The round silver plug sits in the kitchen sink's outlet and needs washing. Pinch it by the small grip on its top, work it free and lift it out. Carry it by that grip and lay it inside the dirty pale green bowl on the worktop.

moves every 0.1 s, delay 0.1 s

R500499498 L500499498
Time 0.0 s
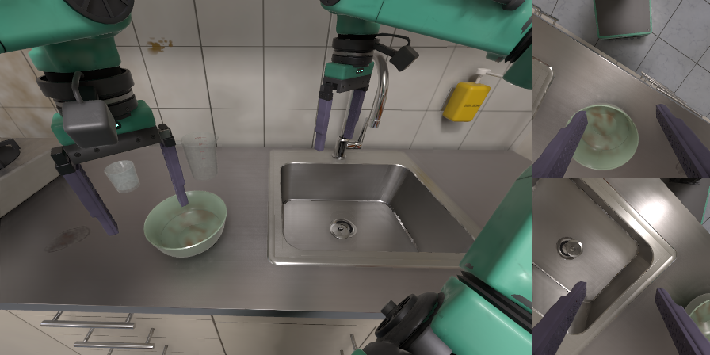C536 R533555347500600500419500441080e568513284 L458559300500600500419500441080e429513233

R501502500 L498499497501500500500
R503506502501500500495e506506504 L495500495502499501500
R508514506502500501500 L488500492503497503500
R513522512502500502489 L482499488505496505500
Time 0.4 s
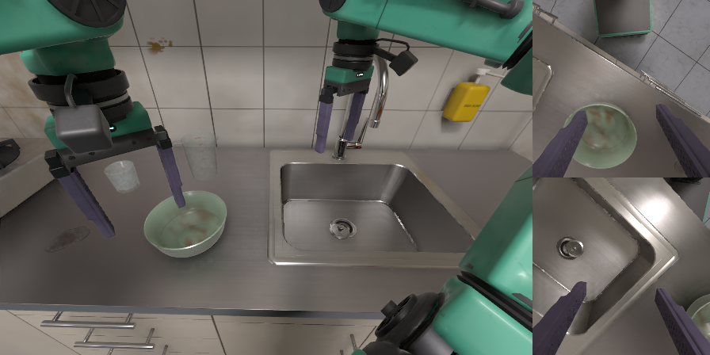C536 R534557348500600501419500441080e569514285 L456559299499600501420500441080e428513231

R519531517503500502500 L479498485507495505500
R522538520504500502495 L477499484507495505500
R523541521504500502500 L480499487506496504500
R524541522504500502494e511519506 L487499491504497503500
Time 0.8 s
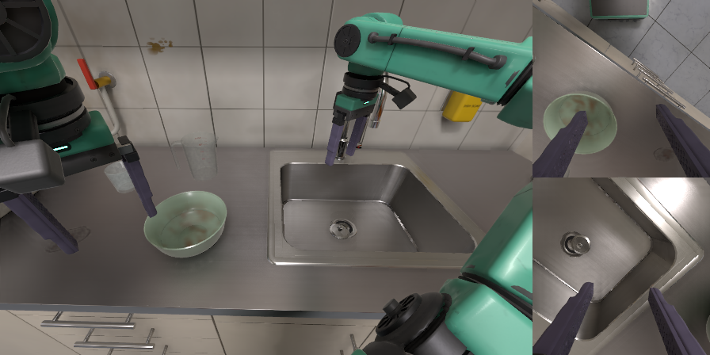C536 R542572357496600504419499441064e576522287 L447559294491599511424500435080e422511222

R524541523504500502500e509517506 L493499495501498502500e501498493
R524542524504500502494e508518507
R524542523504500502500e507518508
R524542522505500502493e506519508
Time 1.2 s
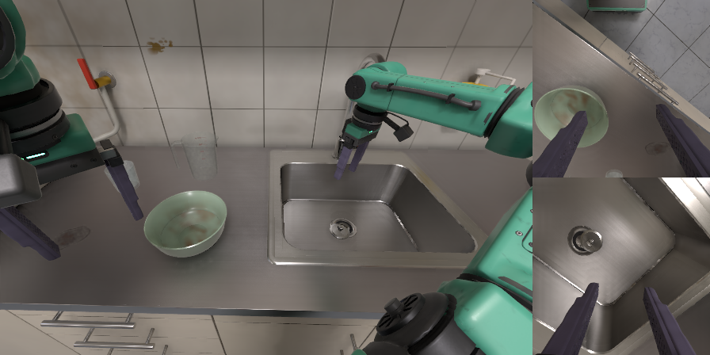C536 R552590367492599509419499441052e580530290 L444559292489599513425500433080e421510217

R522543521505500502500e505520508
R520544520506500503496e504520508
R519546517505500503500e503522509
R517548515504500502500e501524510 L500500498
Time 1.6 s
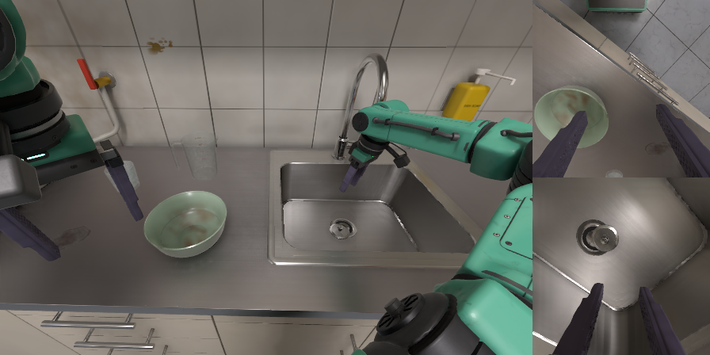C536 R561609376488598515419499441041e583538294 L444559292489599512425500433080e421510217

R515549513503500501500
R512550511502500500497
R509551508502501500500
R507552505502501500500
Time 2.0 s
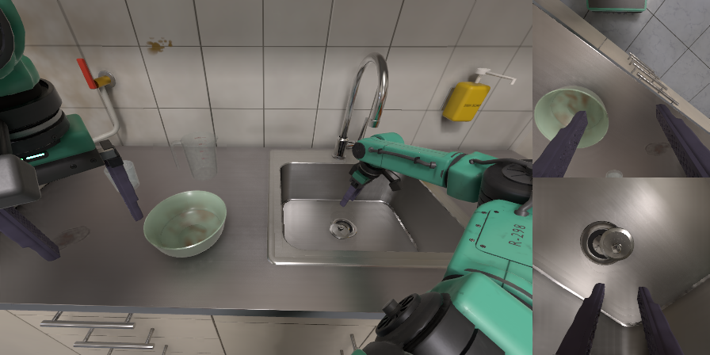C536 R567630381486597517420499440038e583551298 L444559292489599512425500433080e421510217

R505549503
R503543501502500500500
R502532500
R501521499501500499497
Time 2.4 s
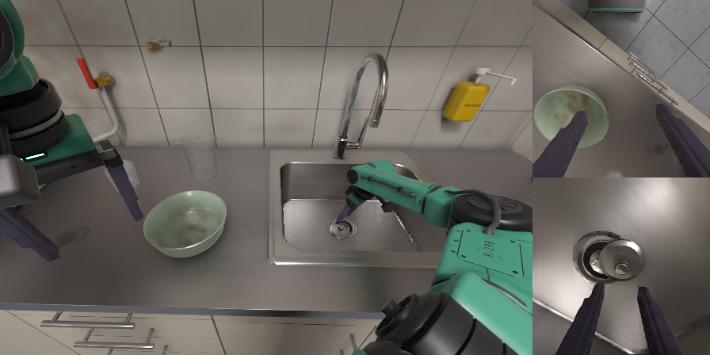C536 R568651383485597519420499440038e581567300 L444559292489599512425500433080e420510217

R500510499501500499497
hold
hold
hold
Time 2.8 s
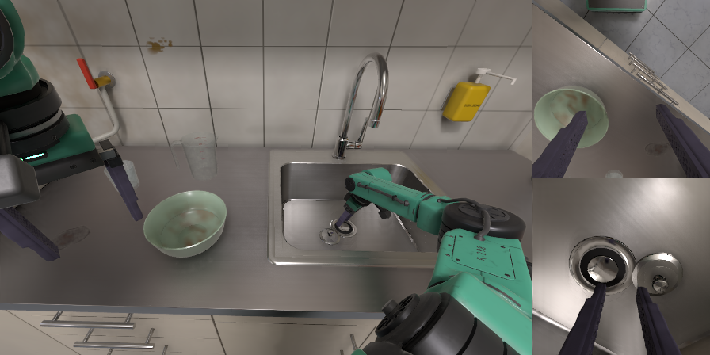C536 R569655383486597520420500440035e580572300 L444559292489599512425500433080e421510217

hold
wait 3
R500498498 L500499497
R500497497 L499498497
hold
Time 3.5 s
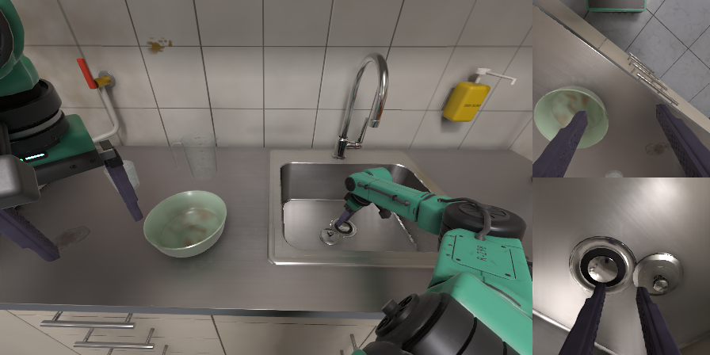C536 R569655383486597520420500440035e580571300 L445559292489599512425500433080e421510217

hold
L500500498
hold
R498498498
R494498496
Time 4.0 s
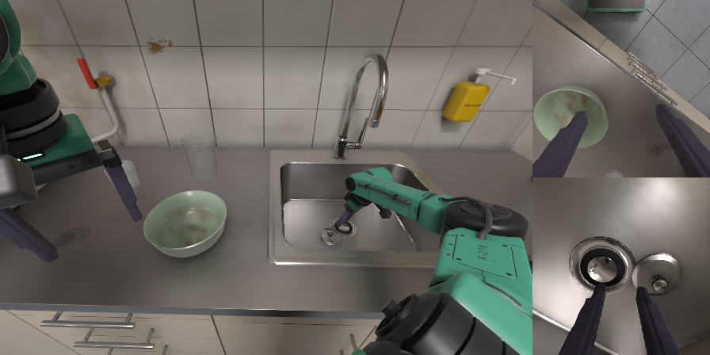C536 R569655383486597520420500440035e581571300 L444559292489599512425500433080e420510217

R486498492
R477498487500501501500
R475500486
R479505488
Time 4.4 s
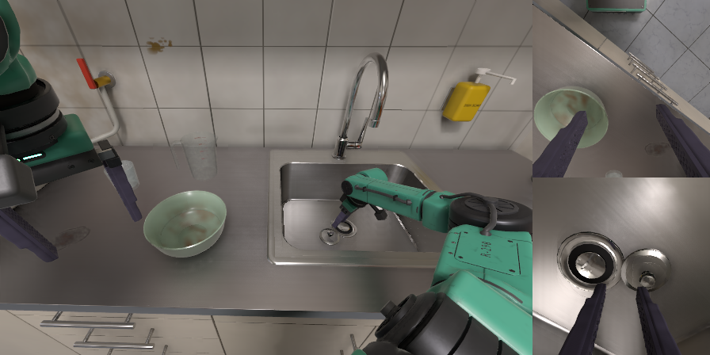C536 R563654380486597520419500441035e582566300 L444559292489599512425500433080e420510217

R486509492
R493514495
R498514498
R499512499
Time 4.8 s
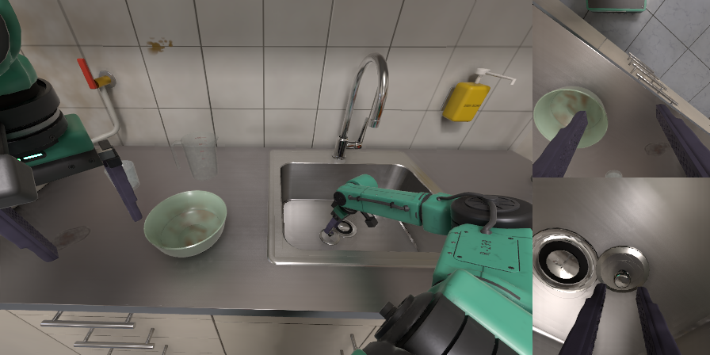C536 R557658377485597520419500441035e582567300 L444559292489599512425500433080e421510217

R499508498
R500504498
hold
R500499499
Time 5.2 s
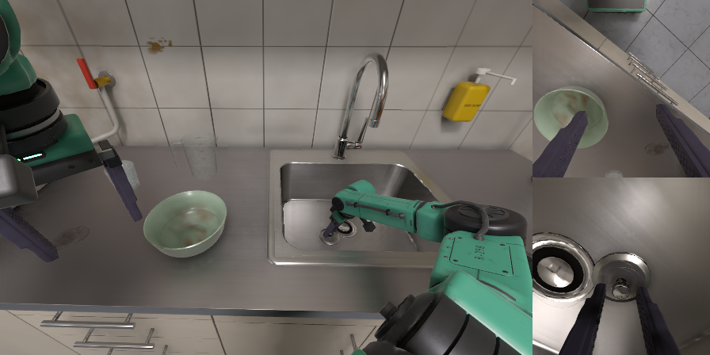C536 R556663377485597520419499441035e581571299 L444559292489599512425500433080e420510217

R500499499500500500465
hold
hold
hold
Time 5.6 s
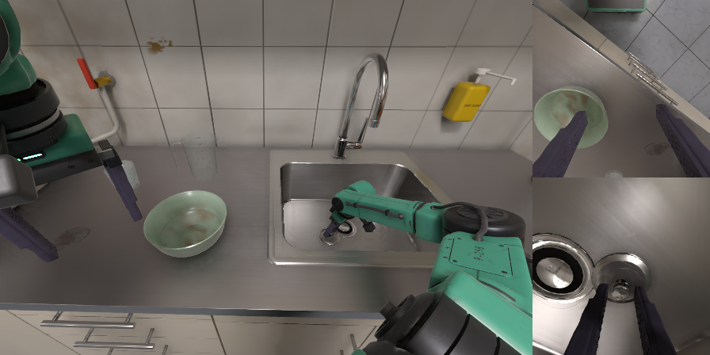C536 R556663377485597520419499441021e581572299 L444559292489599512425500433080e420510217

R500498499
R500497499
R500495499
R500491498
R500488498
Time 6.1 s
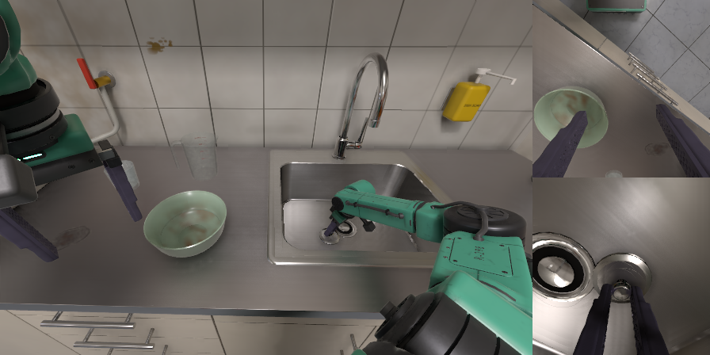C536 R557662377485597520419499441021e581571299 L444559292489599512425500433080e420510217

R500483498
R500480498
R500482499
R499486499
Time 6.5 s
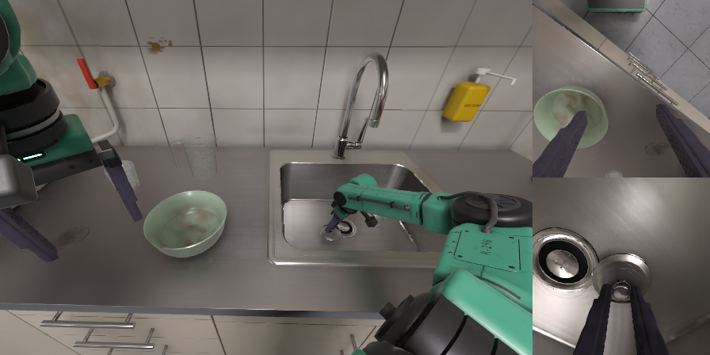C536 R557656377485597520419500441021e582565300 L444559292489599512425500433080e420510217

hold
R500496498
hold
hold
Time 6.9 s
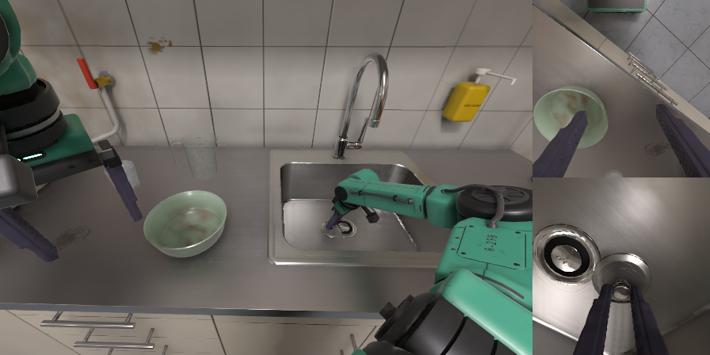C536 R556653377485597520419499441021e582562300 L444559292489599512425500433080e420510217

R500494499
R500486499
R500475499500499500500
R500465499500498500500
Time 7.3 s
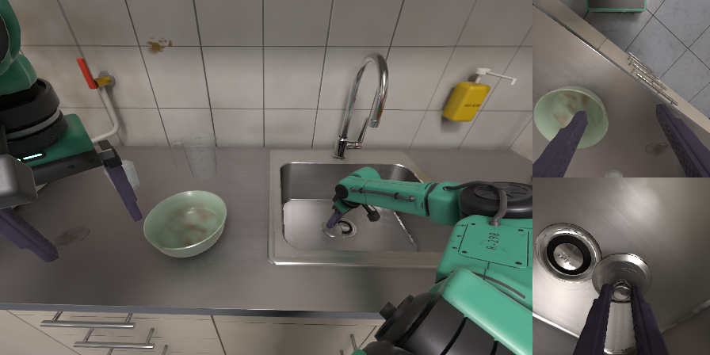C536 R556650377485597520419499441021e582560299 L444559292489599512425500433080e420510217

R499455498500497501500
R499448497500496501500
R496446496499496500500
R491446496499496500500 L500499498501500500500
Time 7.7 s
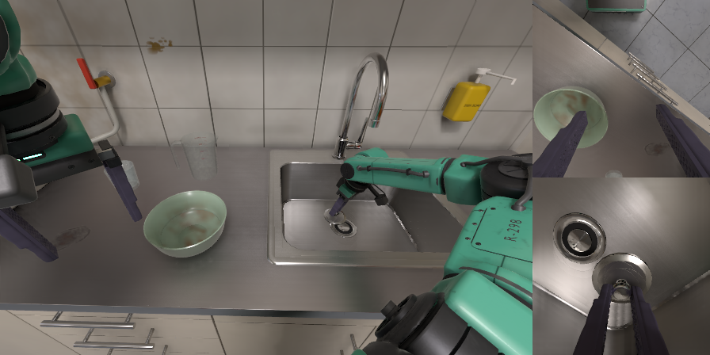C536 R556633377484597520422499438021e582547297 L444559292489599512425500433080e420510217

R485448494500496500500
R480450492500496500500
R473454489500496500500e497485495
R467459487500494500500e496488498
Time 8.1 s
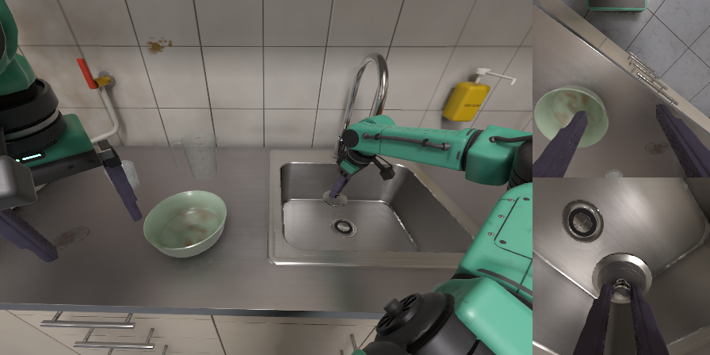C536 R551611375483597518425500434021e582538294 L444559292489598513425500433080e420510217

R461467485500490500500e495493502
R457473484500487501500e494496505
R453479483500486501500
R451484482500487501500
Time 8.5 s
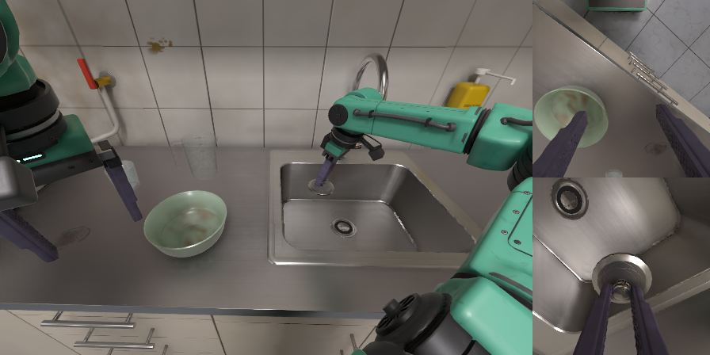C536 R535597370481597516435500424021e580534294 L444559292489598513425500433080e420510217

R450489481500489501500
R450491481500490501500e482487510
R449493481500490501500
R448494481500490501500
